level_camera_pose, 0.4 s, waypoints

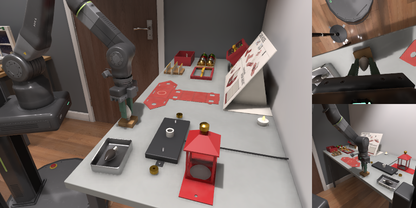R -128 401 689, 1 100 0, 50 0 87, 29. Base. Camera 451, -2 47 88, 100 4 0
R468600422501600500550500587029 B500500500

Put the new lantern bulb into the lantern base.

R474591418501600500550500587025
